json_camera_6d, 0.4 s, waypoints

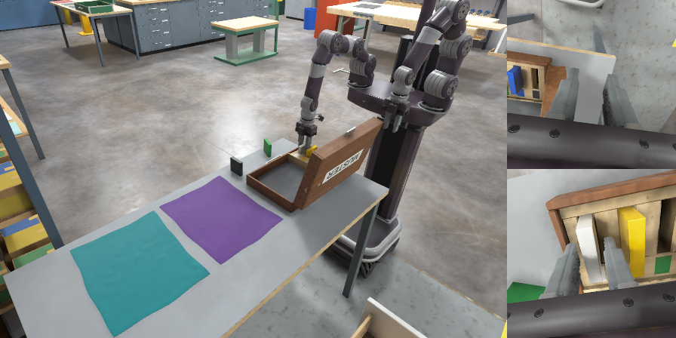R 251 -114 1616, -2 83 56, 69 42 -59, 32. L 588 -179 1394, -1 82 57, 69 42 -60, 32. Base. Camera 893, 1 -82 -57
{"right": {"position": [0.251, -0.114, 1.616], "rotation": [0.725, -0.374, 0.578, 0.688, 0.419, -0.592], "gripper": 0.032}, "left": {"position": [0.588, -0.179, 1.394], "rotation": [0.727, -0.382, 0.570, 0.686, 0.417, -0.596], "gripper": 0.032}, "base": [0.000, 0.000, 0.000]}

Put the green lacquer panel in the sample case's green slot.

{"right": {"position": [0.246, -0.135, 1.606], "rotation": [0.701, -0.389, 0.598, 0.713, 0.406, -0.572], "gripper": 0.032}, "left": {"position": [0.588, -0.179, 1.394], "rotation": [0.727, -0.382, 0.570, 0.686, 0.416, -0.596], "gripper": 0.032}, "base": [0.000, 0.000, 0.000]}
